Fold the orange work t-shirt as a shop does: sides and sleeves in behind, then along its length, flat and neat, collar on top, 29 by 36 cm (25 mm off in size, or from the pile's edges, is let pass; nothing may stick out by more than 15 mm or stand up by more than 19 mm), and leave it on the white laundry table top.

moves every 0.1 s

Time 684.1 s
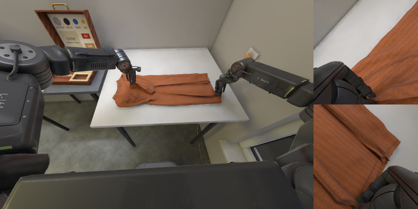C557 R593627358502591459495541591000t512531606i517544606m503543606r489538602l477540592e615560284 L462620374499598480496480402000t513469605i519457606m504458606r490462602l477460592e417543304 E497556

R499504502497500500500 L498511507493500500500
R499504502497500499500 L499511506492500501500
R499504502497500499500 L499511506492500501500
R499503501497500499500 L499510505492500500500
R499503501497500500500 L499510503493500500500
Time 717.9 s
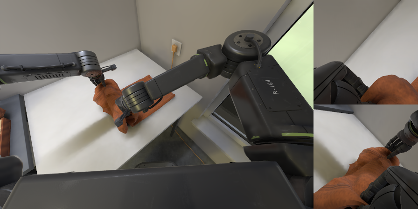C557 R466602307498600498424500565001t512529605i518543606m502543606r489539603l477540592e555542317 L428602351498600498556499417002t512471605i516456606m502458606r490461602l477460592e390536281 E497556

R494500493495500507500 L493499493495500506500e505492503
R493500492494500507500 L492499492494500508500e507488504
R492500491493500508500 L491499491493500508500e509486505
R491500490492500509500 L491499491493500509500e509486505
R490501490492501509500 L490500490492500509500e511484506
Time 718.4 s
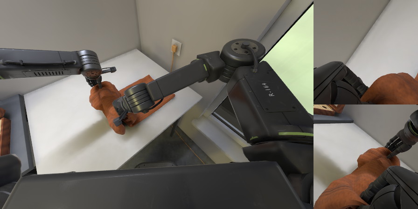C557 R462602304488599489424498565001t512529605i518543606m502543606r489539603l477540592e556547318 L424602348488599489556498417002t512471605i516456606m502458606r490461602l477460592e392531282 E497556

R490501490492500510500 L490500490492500510500e511486506
R490501490492500510500 L489500490492500510500e512486506
R490502490492500509500 L489501490493500509500e511487505
R490502489493500508500 L490502490493500509500e510489505
R490504489494500508500 L490504490493500508500e510492506
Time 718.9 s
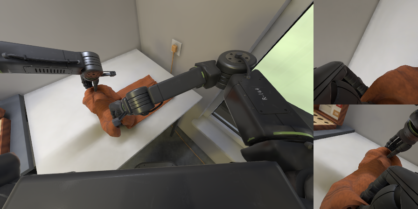C557 R456603299474594477425495565001t512529605i518543606m502543606r489539603l477540592e557554318 L418603343474594477556496417002t512471605i516456606m502459606r490461602l477460592e396525284 E497556

R490505489494500508500 L490505490493500508500e510493506
R491506491494500508500 L491506491494500507500e510494506
R492507491494500507500 L492506491495500507500e511494507
R493507492495500506500 L492506491495500507500
R493506492495500506500 L493506492495500506500
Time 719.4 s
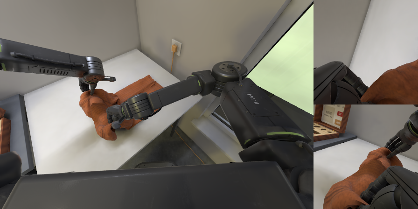C557 R452606295465588469425493566001t512529605i518543606m502543606r489539603l477540592e557563317 L414606339464588469557495418002t512471605i516457606m502459606r490461602l477460592e399523286 E497556

R494506493496500505500 L494505493496500505500
R495505494497500504500 L495505494497500504500
R498503496498500503500 L497503496498500503500
hold
hold
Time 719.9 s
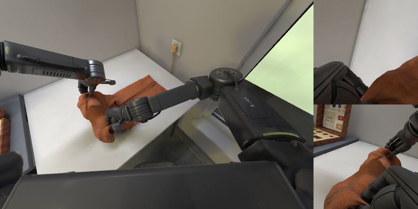C557 R450608293461585466425492566001t512529605i518543606m502543606r489539603l477540592e557568316 L412608337460585466557494418002t512471605i516457606m502459606r490461602l477460592e401523288 E497556

hold
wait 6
R504499501 L504498502
R507498504 L507497504
R510497506 L510497507499500501500
R512497508499500501500 L512497508e515498511
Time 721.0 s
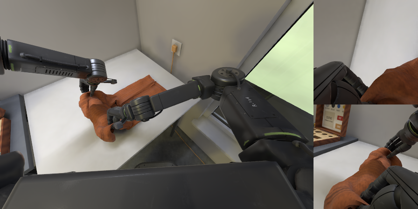C557 R452607295461585466426492566001t512529605i518543606m502543606r489539603l477540592e559567316 L414608339460585466557494418002t512471605i516457606m502459606r490461602l477460592e402523289 E497556

R513498509 L513497509e518497512
R515498510499500501500 L514497511500500501500
R516499511 L516498512
R516499512499500501500 L516498512499500501500
R517499513499500502500 L517499513499500501500e522502514
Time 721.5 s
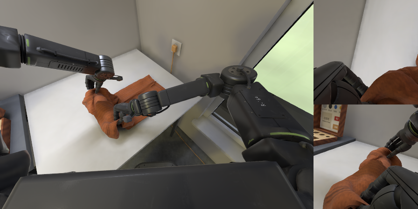C557 R457607300459584465426492566001t512529605i518543606m502543606r489539603l477540592e566565315 L419607344459584465557493418002t512471605i516457606m502459606r490461602l477460592e409523294 E497556

R518500514 L518499513499500502500e524501514
R519501513499500502500 L519501513e526503515
R519503513 L519502514499500502500e526505515
R518505513498500501500 L518505514e525507514
R517506514498500501500 L518506513499500502500
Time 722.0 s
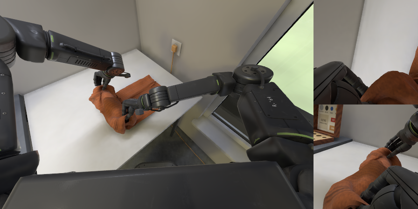C557 R464608305457583464426491567001t512529605i518543606m502543606r489539603l477540592e575563314 L426607349457583463558493419002t512471605i516457606m502459606r490461602l477460592e419524300 E497556

R516507513498500502500 L517507512499500502500
R516508512 L515507511
R515509511499500502500 L514508511499500501500e520512511
R513509509 L513509510499500501500e520512510
R511509508499500501500 L512509509e519512509
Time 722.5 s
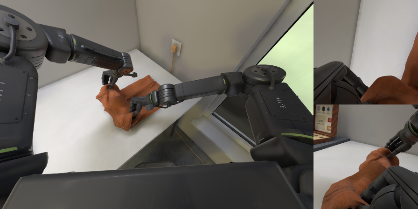C557 R471612311455581461426491567001t512529605i518543606m502543606r489539603l477540592e581562312 L433611355456581461558493419002t512471605i516457606m502459606r490461602l477460592e428528305 E497556

R510510507 L510510507500500501500
R509509506499500501500 L508509506500500501500
R507508505 L506508505
L504505503
R502502500
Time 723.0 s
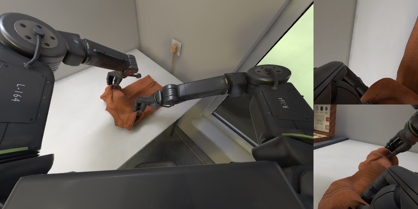C557 R474615314454580460426491567001t512529605i518543606m502543606r489539603l477540592e583561311 L436615358455580460559493419002t512471605i516457606m502459606r490461602l477460592e433533307 E497556

L501500499500501500500
hold
hold
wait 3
R499500498 L499499499
hold
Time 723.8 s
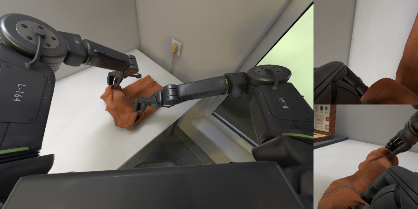C557 R474615314454580460426491567001t512529605i518543606m502543606r489539603l477540592e583561311 L437615358455580460558493419002t512471605i516457606m502459606r490461602l477460592e433533307 E497556

hold
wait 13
R499501498 L499501498
R498503498 L499503497
R497505497 L498505497
R497506497501500499500 L498507497
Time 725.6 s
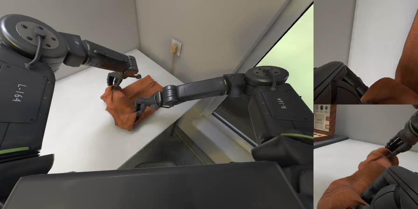C557 R474616314454580460426491567001t512529605i518543606m502543606r489539603l477540592e583562311 L436616358455580461558493419002t512471605i516457606m502459606r490461602l477460592e432533307 E497556

R497507497 L497507497501499499500
R497508497 L498508496
R496508497501500499500 L498508496
R496508497 L498508496
R497506497501500499500 L498506497501500499500
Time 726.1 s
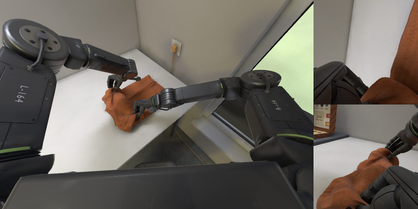C557 R473620313455581461426491567001t512529605i518543606m502543606r489539603l477540592e581566311 L436620357456581461558493419002t512471605i516457606m502459606r490461602l477460592e432535307 E497556

R498505498 L498505497
R499503498
hold
hold
hold
Rt502521492i499489496m501494497r500501500l499501500 Lt502480493i501510496m502505497r500499500l499498501
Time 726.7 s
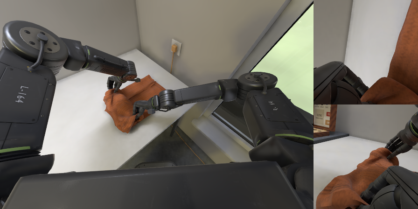C557 R472622313456581462426491567001t512529605i518543606m502543606r489539603l477540592e581568311 L435622356456581461558493419002t512471605i516457606m502458606r490461602l477460592e431536307 E497556

Rt501507497i500503500m501506500r500508501l495511502 Lt501494498i501497500m501493500r499492501l496490503
Rt500486500i500523502m500524501r498527502l497525502 Lt500514500i501483501m499476500r498472501l498474502
Rt500476499i500531500m501527500r499533500l500530500 Lt500524500i499474501m500474500r498467500l502470499
Rt500473499i499527498m501520498r501522499l504521499 Lt500526499i499478499m501476498r500475499l504476497
Rt500484499i499516497m501512498l503513498 Lt500515499i500484498m502487499r502489498l502487497
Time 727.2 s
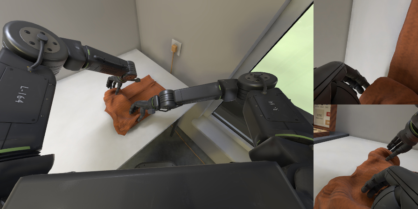C557 R472622313456581462426491567050t512507605i518571606m503569606r488570603l476571593e581568311 L435622356456581461558493419049t513493605i517432606m503430605r488429603l477430593e431536307 E497556

Rt500495499i500505498r502505499l502506498 Lt500505499r502496499l500492498
Rr501504499
Ll500496499
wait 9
R500499499 L500499499
R502496500501500499500 L501496501501500499500
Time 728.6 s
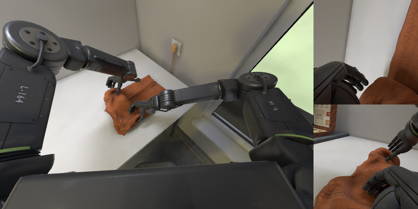C557 R472621313456581462426491567056t512505604i518573605m504574605r490574602l478572592e581568311 L435621356456581461558493419056t513495604i518426605m504427606r490426602l477424591e431536307 E497556

R504493500502500498500 L503492503502500498500
R506491501503500497500 L504489504502501497500e501493499
R506489500503500497500 L503487505503501497500
R506488499503500497500e502484502 L502485505503501497500
R505487499503500496500 L501484505504500496500
